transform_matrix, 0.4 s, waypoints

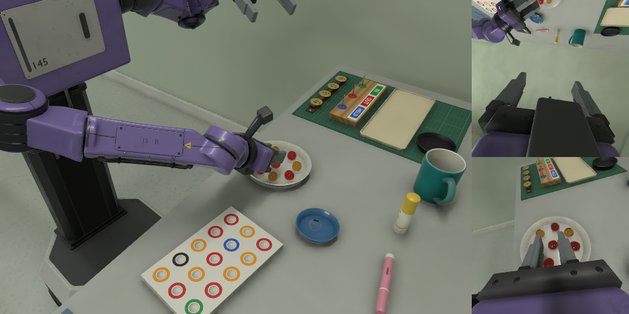R 573 209 57, -1 84 -55, 100 0 -1, 31. L 434 359 306, 88 -29 -37, 31 95 -3, 94. Camera 954 -339 612, -51 56 -65, 74 67 0
right matrix: 0.003 1.000 -0.008 0.573 0.550 0.005 0.835 0.209 0.835 -0.006 -0.550 0.057; gripper: 0.031
left matrix: -0.356 0.305 0.883 0.434 0.088 0.952 -0.293 0.359 -0.930 -0.026 -0.366 0.306; gripper: 0.094

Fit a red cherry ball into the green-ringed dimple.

right matrix: 0.002 1.000 -0.007 0.574 0.550 0.005 0.835 0.220 0.835 -0.005 -0.550 0.029
